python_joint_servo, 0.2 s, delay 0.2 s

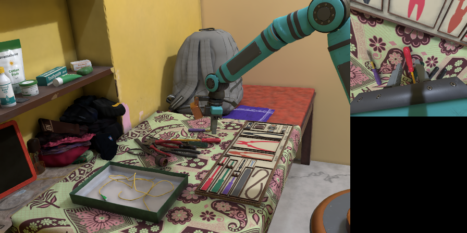R joints 57 19 107 7 48 -51, 479 -596 67, 12 -2 -99, 17 98 0, 34. Base. Camera 932 829 725, -18 -91 -36, -97 23 -8
arm.servo_j([0.987, 0.339, 1.876, 0.120, 0.842, -0.890])
arm.gripper.move(0.034)
base.move(0.000, 0.000, 0.000)

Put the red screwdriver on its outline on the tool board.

arm.servo_j([0.986, 0.368, 1.892, 0.134, 0.794, -0.902])
arm.gripper.move(0.027)
